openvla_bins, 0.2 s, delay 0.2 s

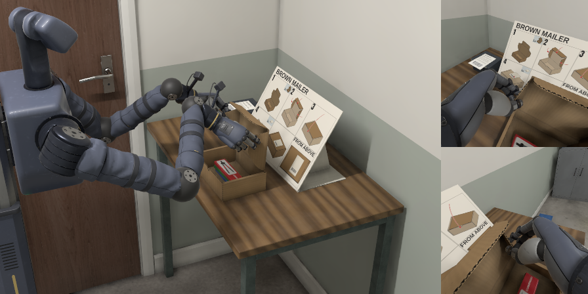R 100 -17 1977, 57 39 72, 62 37 -69, 2, tips 20 40 124, 24 62 128, 4 54 126, -10 43 55, -22 42 51. L 19 -100 2123, 66 74 12, -38 46 -80, 1, tips 19 -41 125, 24 -60 127, 6 -54 126, -10 -43 56, -22 -42 51. Base. Camera 1140, 0 -87 -49

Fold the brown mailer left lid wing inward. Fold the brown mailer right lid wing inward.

128 131 123 128 103 113 0 127 128 128 128 128 128 128 128 128 128 128 128 128 128 128 132 131 124 127 103 115 0 128 128 128 128 128 128 128 128 128 128 128 128 128 128 128 128 128 128
